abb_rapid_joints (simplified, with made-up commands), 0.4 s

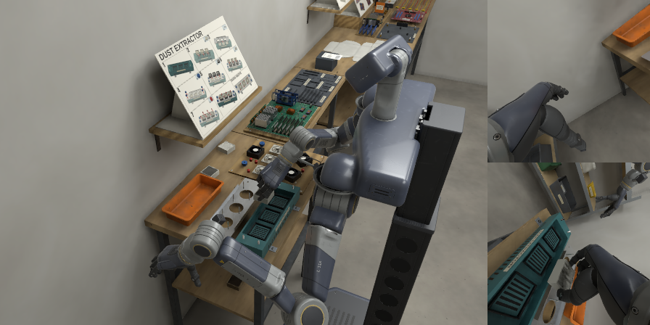R joints 42 45 -88 126 39 -72 -25, 370 3 104, 47 -2 -88, 3 100 0, 34, tips 15 12 124, 14 78 125, 7 45 62, -10 43 56, -22 42 51. L joints 89 54 -54 101 61 -89 -10, 416 467 153, 0 0 -100, -100 0 0, 96, tips 15 12 123, 21 -106 124, 4 -106 125, -13 -107 122, -28 -104 102. Torso joints 552. Base. Camera -69 1030 1064, 36 -72 -59, -90 -45 -1
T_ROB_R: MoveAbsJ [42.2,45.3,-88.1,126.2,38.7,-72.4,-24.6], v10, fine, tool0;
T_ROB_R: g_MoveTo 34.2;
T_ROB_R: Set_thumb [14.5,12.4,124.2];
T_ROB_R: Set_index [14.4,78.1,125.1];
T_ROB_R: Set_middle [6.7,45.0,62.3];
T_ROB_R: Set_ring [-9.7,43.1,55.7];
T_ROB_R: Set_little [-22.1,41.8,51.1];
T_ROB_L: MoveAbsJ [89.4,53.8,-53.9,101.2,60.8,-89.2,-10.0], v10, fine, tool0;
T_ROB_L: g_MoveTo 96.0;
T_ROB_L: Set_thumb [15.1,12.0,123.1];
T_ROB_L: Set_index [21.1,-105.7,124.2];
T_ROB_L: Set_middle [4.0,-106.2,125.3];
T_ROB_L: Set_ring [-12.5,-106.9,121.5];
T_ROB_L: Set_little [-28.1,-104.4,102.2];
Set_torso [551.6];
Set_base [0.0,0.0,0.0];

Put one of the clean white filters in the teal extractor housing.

T_ROB_R: MoveAbsJ [44.6,39.0,-100.6,126.0,27.4,-68.1,-22.7], v150, fine, tool0;
T_ROB_R: g_MoveTo 19.2;
T_ROB_R: Set_thumb [15.8,26.4,123.3];
T_ROB_R: Set_index [15.9,63.8,123.2];
T_ROB_R: Set_middle [6.7,45.0,62.2];
T_ROB_R: Set_ring [-9.8,42.4,55.7];
T_ROB_R: Set_little [-21.8,41.9,51.2];
T_ROB_L: MoveAbsJ [89.3,54.1,-53.8,101.2,60.9,-89.3,-9.8], v10, fine, tool0;
Set_torso [550.2];
Set_base [-0.1,0.0,0.0];
